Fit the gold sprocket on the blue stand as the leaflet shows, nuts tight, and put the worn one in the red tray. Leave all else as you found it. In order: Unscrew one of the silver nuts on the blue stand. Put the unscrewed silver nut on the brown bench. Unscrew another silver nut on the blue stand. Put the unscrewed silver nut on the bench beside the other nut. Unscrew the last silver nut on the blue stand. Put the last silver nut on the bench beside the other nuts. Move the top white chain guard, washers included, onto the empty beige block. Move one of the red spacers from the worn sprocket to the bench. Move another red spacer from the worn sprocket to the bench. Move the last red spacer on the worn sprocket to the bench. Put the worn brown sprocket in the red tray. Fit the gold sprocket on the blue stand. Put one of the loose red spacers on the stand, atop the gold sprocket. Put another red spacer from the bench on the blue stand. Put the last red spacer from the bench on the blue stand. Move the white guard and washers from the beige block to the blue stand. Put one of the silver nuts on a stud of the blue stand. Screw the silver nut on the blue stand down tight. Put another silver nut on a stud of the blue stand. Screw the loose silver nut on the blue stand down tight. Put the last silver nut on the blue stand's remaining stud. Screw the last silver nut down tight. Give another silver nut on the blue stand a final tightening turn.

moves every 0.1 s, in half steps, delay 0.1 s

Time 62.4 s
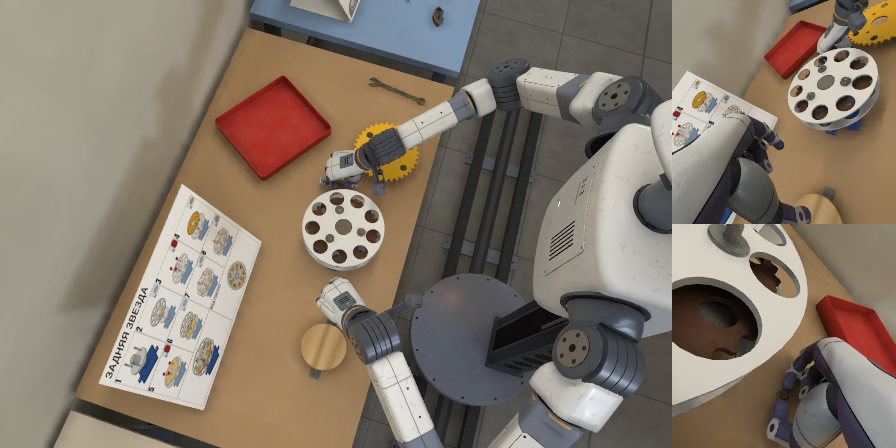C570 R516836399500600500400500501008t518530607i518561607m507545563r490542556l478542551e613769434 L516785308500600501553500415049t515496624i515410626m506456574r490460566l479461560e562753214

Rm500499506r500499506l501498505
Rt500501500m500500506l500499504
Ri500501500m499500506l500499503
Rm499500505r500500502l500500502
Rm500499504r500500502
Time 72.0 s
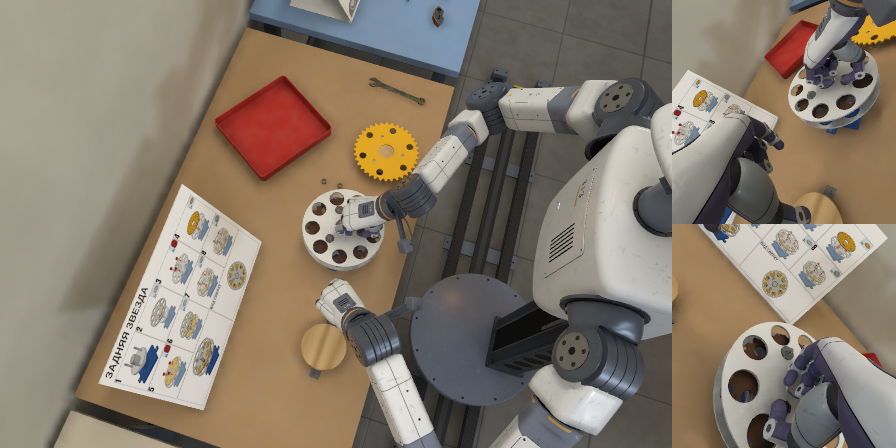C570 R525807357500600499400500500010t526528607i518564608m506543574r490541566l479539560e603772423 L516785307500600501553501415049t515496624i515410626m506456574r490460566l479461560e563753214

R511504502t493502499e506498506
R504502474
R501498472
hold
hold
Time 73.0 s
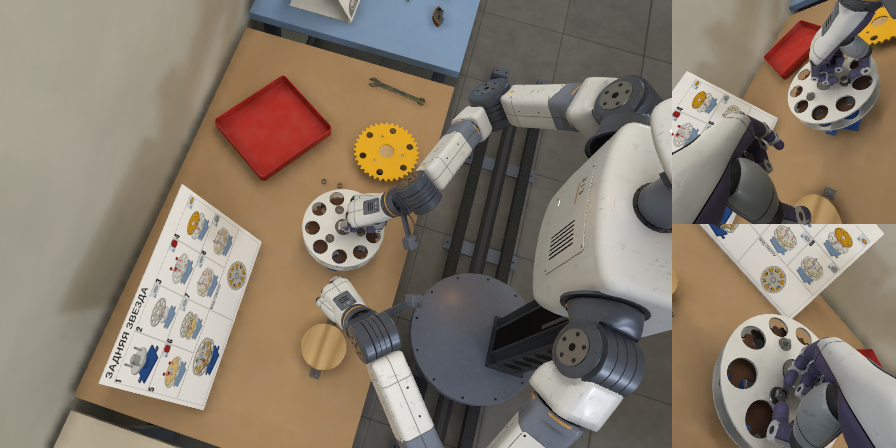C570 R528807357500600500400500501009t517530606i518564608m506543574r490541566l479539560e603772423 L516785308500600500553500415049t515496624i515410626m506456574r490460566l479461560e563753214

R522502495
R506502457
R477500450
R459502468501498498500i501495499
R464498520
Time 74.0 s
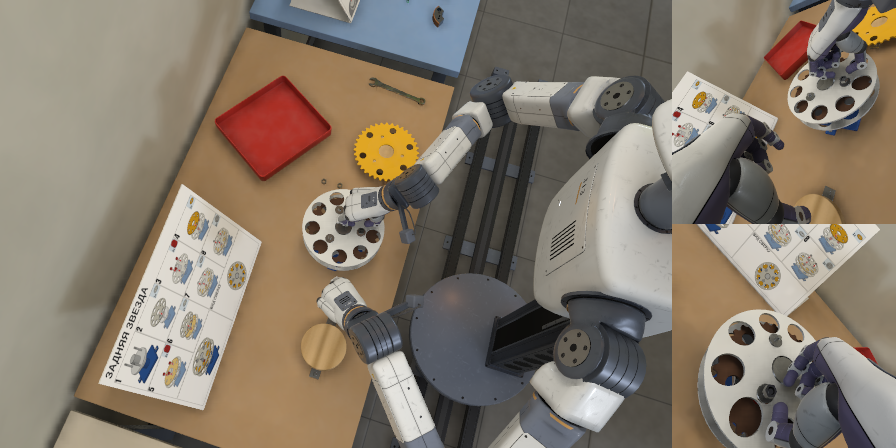C570 R527807361500600500400500501009t517529606i518564608m506543574r490541566l479539560e604772425 L516785309500600500553500415049t515496624i515410626m506456574r490460566l479461560e563753214

R502498471
hold
R501500503
hold
hold
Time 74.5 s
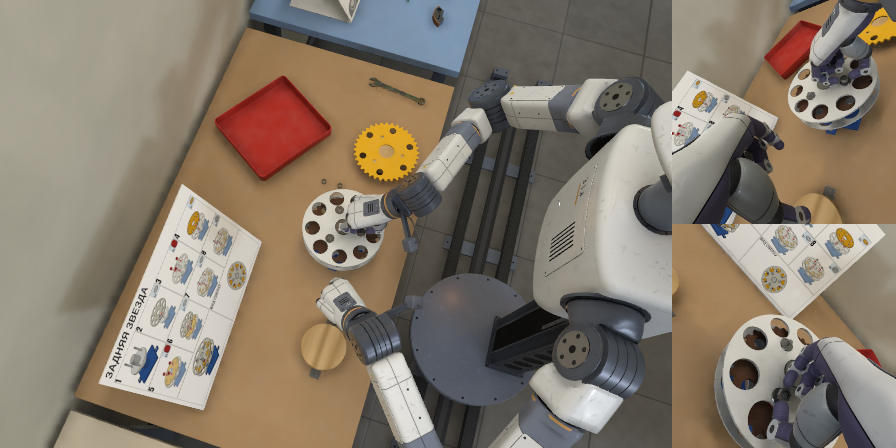C570 R528808357500600500400500501008t517530606i518564608m506543574r490541566l479539560e603773422 L516785308500600501553500415049t515496624i515410626m506456574r490460566l479461560e562753214

R501502498500536500500
R503504499500572500500
R503506499500592500500e487538412
R502504501500588500500t500505500i500495500
R502502501502558501500
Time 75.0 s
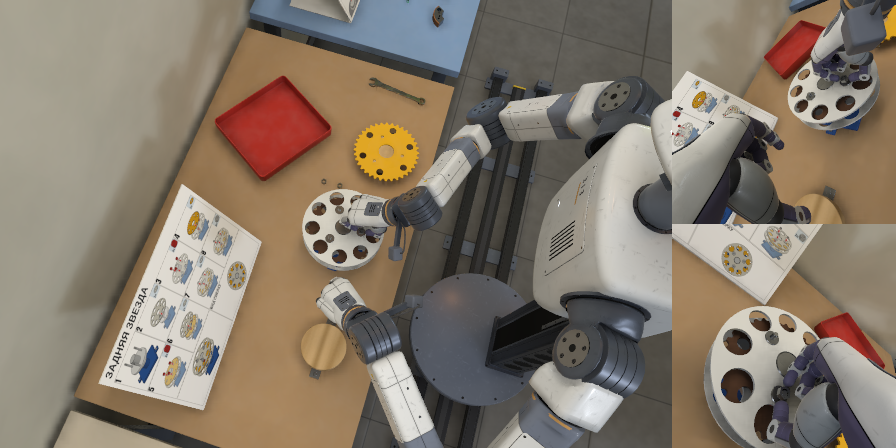C570 R528808357500600500408500540008t517530606i518564608m506543574r490541566l479539560e602778411 L516785308500600500553500415049t515496624i515410626m506456574r490460566l479461560e562753214

Ri500495500
Rt501500500i501495500
Rt500498499i500499499
Rt501501498i501497498m500500499r500500499l500501499
Rt500505497i501496497m500500497r500500497l500500497
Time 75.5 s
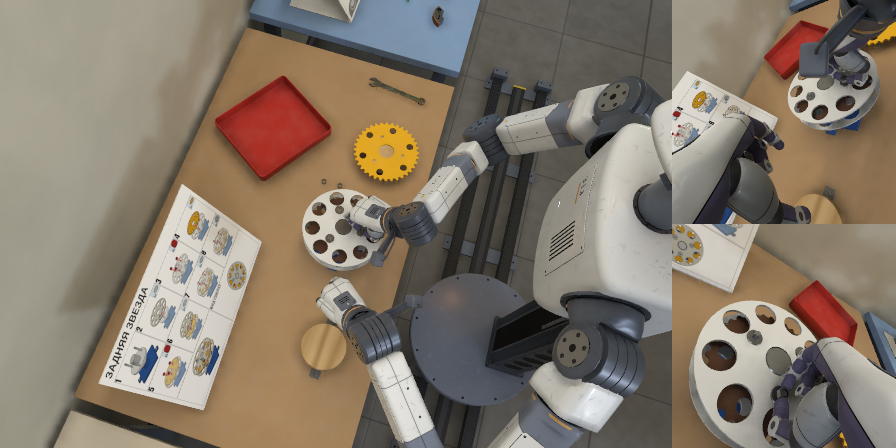C570 R528808357500600500421500562003t518532607i518558609m506543574r490541566l479539560e600780404 L516785308500600500553500415049t515496624i515410626m506456574r490460566l479461560e562753214

Rl501500497
R500500500500494500500t500506498i501494498m500500497r500500497l501500497
R497500501498462499500m500500497r500500497l501501497
R497500501498426499500m500500497e513474578
R499500502500406500500i501494497m500500497r500500497l500500498
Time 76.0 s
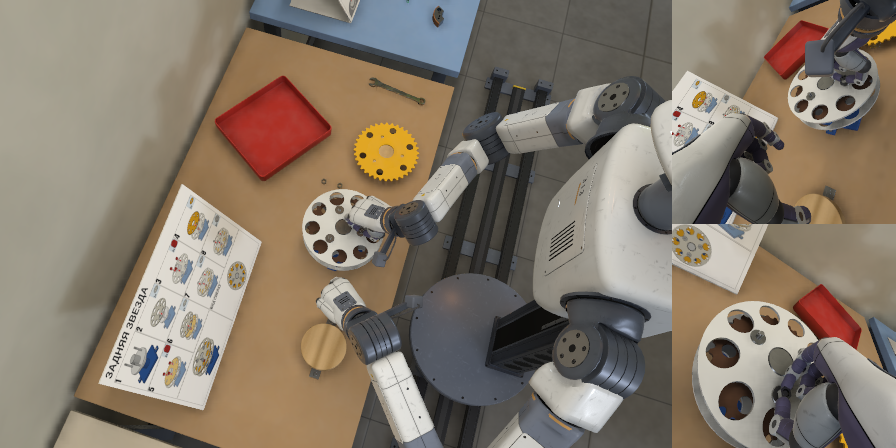C570 R528809357500600500412500547001t517534606i519557608m506544569r490540561l479540555e602778411 L516785308500600501553500415049t515496624i515410626m506456574r490460566l479461560e562753214

R499500502500402500500m500500497l500500498
R497500501498400499500m500500497r500501497l500500498e506444589
R498500499497400501500
R498500499497402501500t501505498m500500497r500501498l500501499
R500500500497408501500
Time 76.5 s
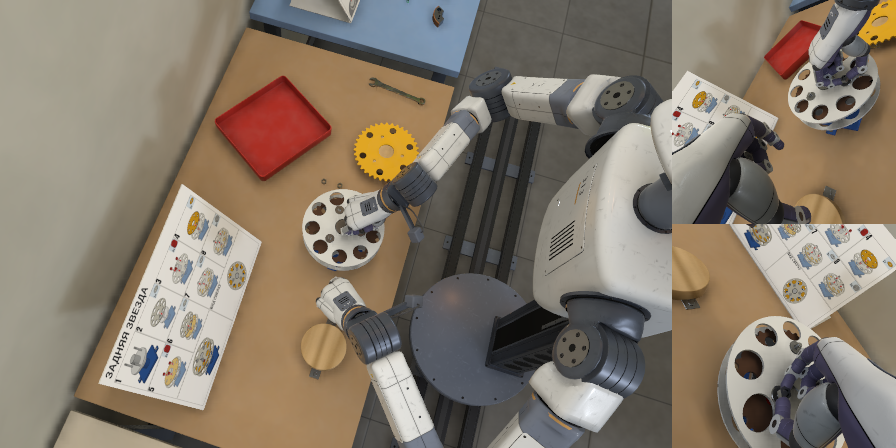C570 R527809357500600501404501471001t517534606i519557608m506544565r490541558l479540552e603767429 L516785308500600501553500415049t515496624i515410626m506456574r490460566l479461560e563753214

R500496500497440501500
R500496500498476499500m500501499r499501499l500501499
R502496501
R502496501
hold
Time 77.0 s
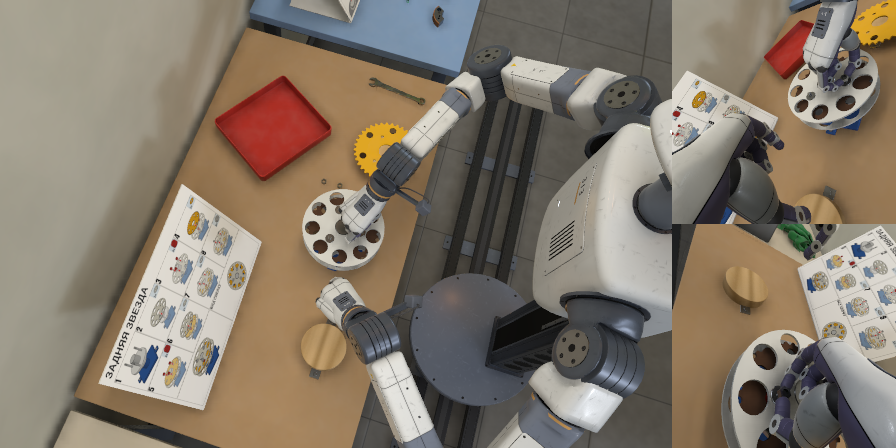C570 R527808357500600500426500433001t517534606i519557608m506544563r490542556l478541551e599759435 L516785308500600500553500415049t515496624i515410626m506456574r490460566l479461560e563753214

hold
R502490501
R501480503
R500466507499502502500
R498458518499510502500
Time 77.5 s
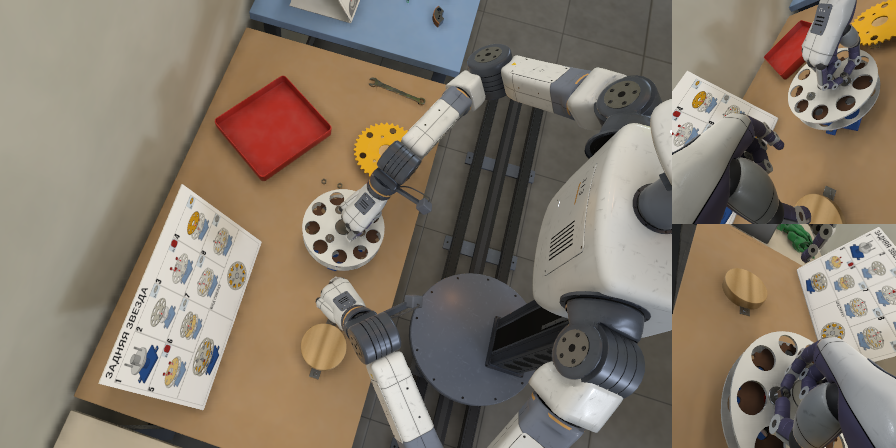C570 R527806357501600500426500433001t517534606i519557608m506545563r490542556l478542551e599758436 L516785308500600501553500415049t515496624i515410626m506456574r490460566l479461560e563753214

R494468551500532500500
R491488586500554500500
R491498610500566500500e550498533
R492502612500570500500e548498529
R490516607500568500500
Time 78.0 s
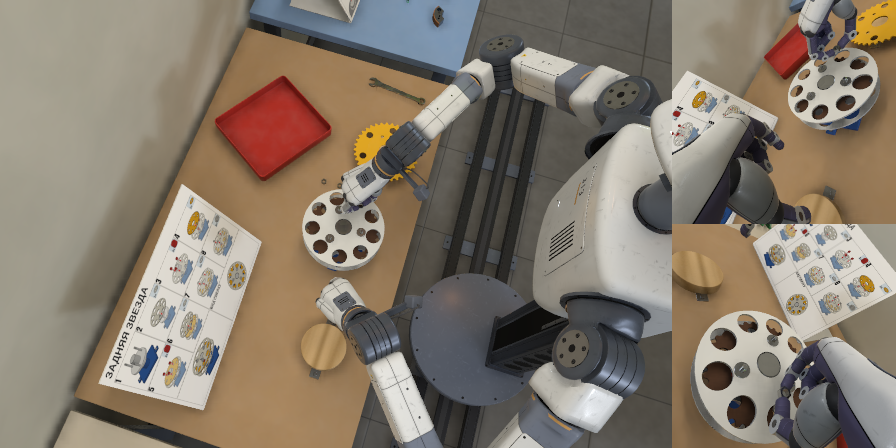C570 R526800376500600500406500466001t517534606i519557608m506545563r490542556l478542551e609756443 L516785308500600501553500415049t515496624i515410626m506456574r490460566l479461560e562753214

R490536595500560500500
R494570567503538499500
R497596536
R500610512
R501608503
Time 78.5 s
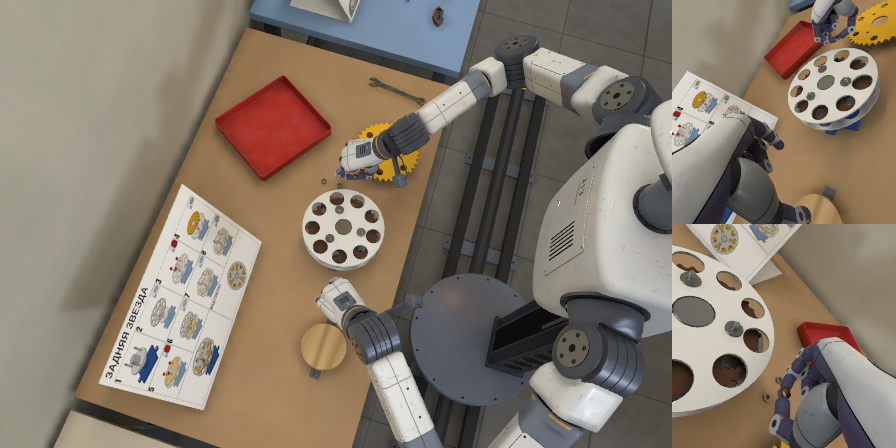C570 R524812393500600500400500501001t517534606i519557608m506545563r490542556l478542551e616761443 L516785308500600501553500415049t515496624i515410626m506456574r490460566l479461560e562753214

R499590497e505526477
R501570498e502518482
R499548497499500502500
R501532498t501504499i500495497r500501500
R501516498t500501500i500498499
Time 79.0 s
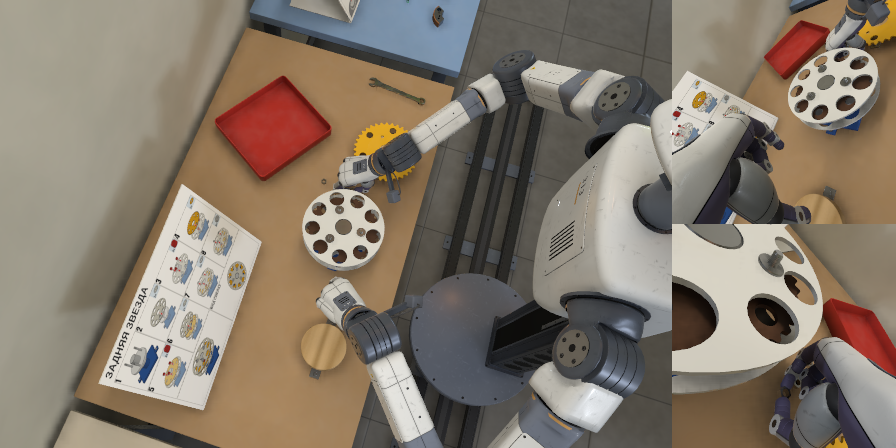C570 R524834394500600500400500501001t517534606i519557608m506545563r490542556l478542551e617767438 L516785308500600500553500415049t515496624i515410626m506456574r490460566l479461560e562753214

Rt500499500i500501500r500499500
Rt500497499i500503500r500499500
Rt500495500i500505500
Rt500496500
Rt500499500i500504500m500499503r500499502l500499502
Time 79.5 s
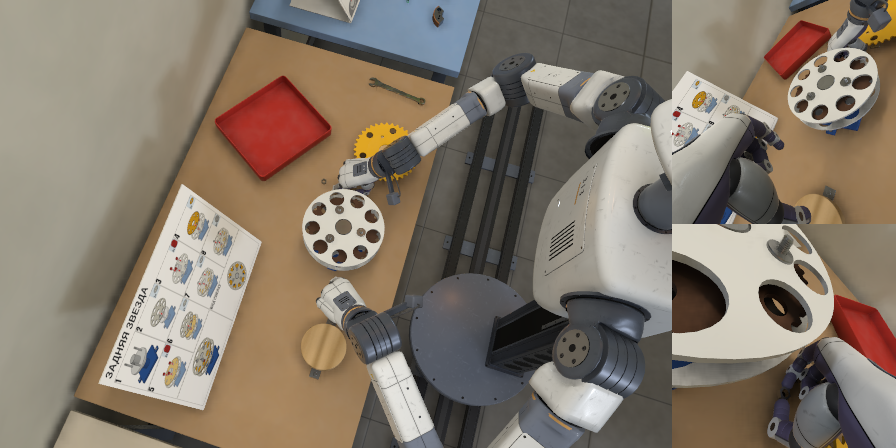C570 R524836393500600500400500501006t517531606i518561608m506545563r490542556l478542551e617768437 L516785308500600501553500415049t515496624i515410626m506456574r490460566l479461560e562753214

Rm500499507r500499504l500499503
Rt500501500m500499509l501497504
Ri499500500r500499506l501499505
Rm500500504
Rm500500503r500500504l500500503
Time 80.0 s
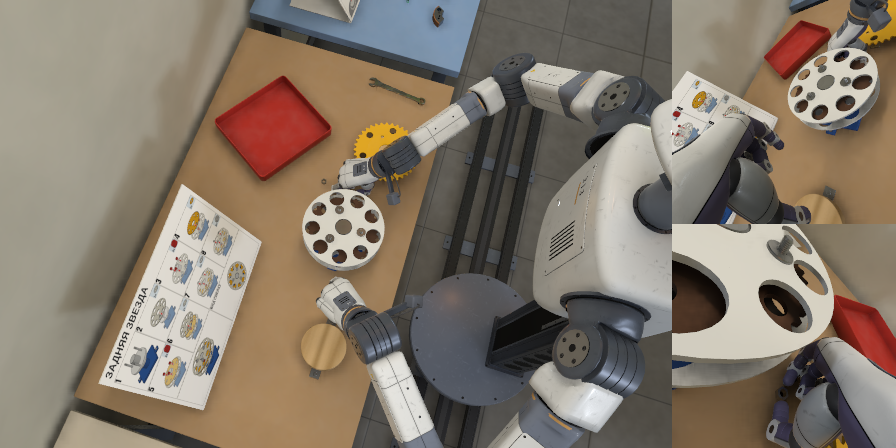C570 R524836393500600500400500501009t517530606i518564608m506543571r490540561l479539556e617768437 L516785308500600501553500415049t515496624i515410626m506456574r490460566l479461560e562753214

Rr500500502
Rr500500502l500500502
R499490502
R499470502
R500446500
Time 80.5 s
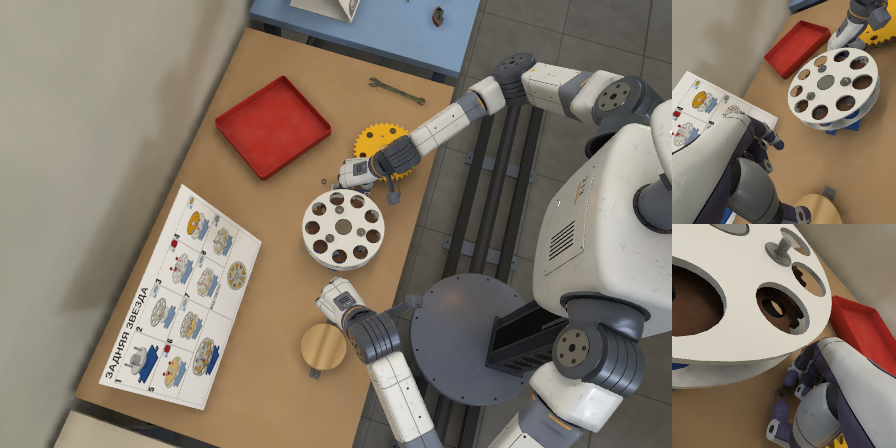C570 R524834393500600500400500501009t517530606i518564608m506543574r490540566l478539560e617768437 L516785308500600501553500415049t515496624i515410626m506456574r490460566l479461560e562753214

R500426500
R500410500
R500400500
R500402500e485464524
R500406500e484464523
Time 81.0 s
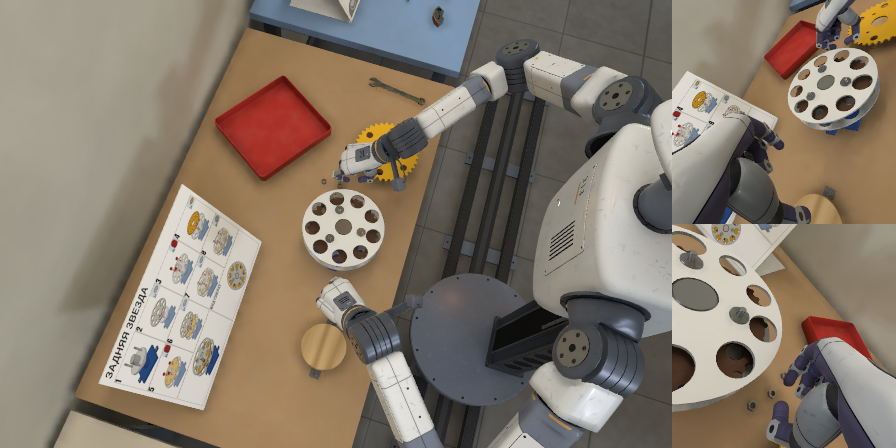C570 R524813394499600500400499501009t517530606i518564608m506543574r490540566l478539560e617762442 L516785308500600501553500415049t515496624i515410626m506456574r490460566l479461560e563753214

R500424500e485470517
R500442500
R500466500
R500484500
hold
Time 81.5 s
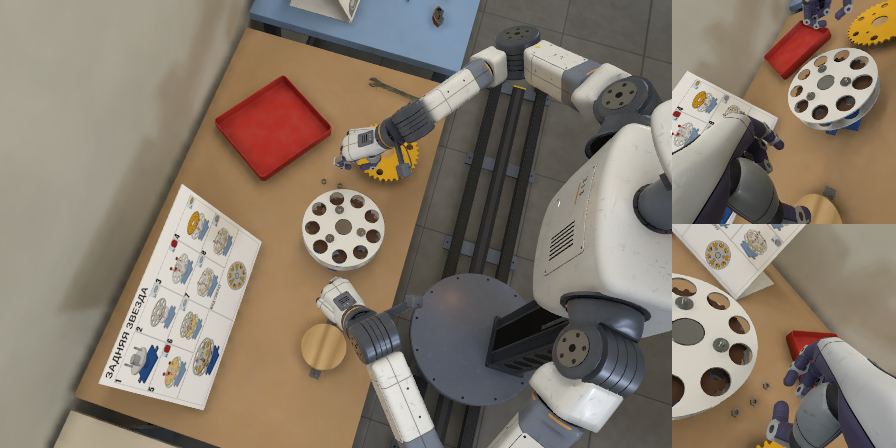C570 R524797393500600500400500501009t517530606i518564608m506543574r490540566l478539560e614755446 L516785308500600501553500415049t515496624i515410626m506456574r490460566l479461560e562753214

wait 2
Rt500499502i500501502
Rt500493509i498509510
Rt501478517i497524516
Rt499468516i498533513
Rt498468507i500526505
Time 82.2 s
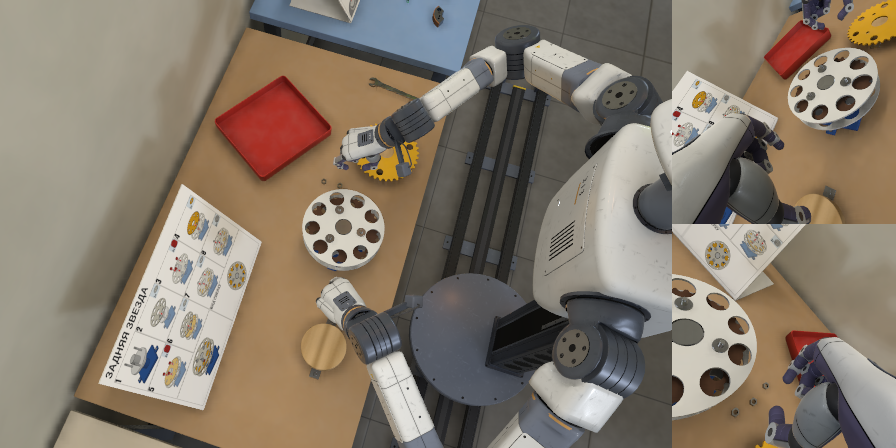C570 R524797393500600500400500501023t518521616i515576620m506543574r490540566l478539560e613755446 L516785308500600500553500415049t515496624i515410626m506456574r490460566l479461560e562753214

Ri501516499
Rt498490498
hold
hold
hold
R496486495t500511501i500489501 L498504518504486498500
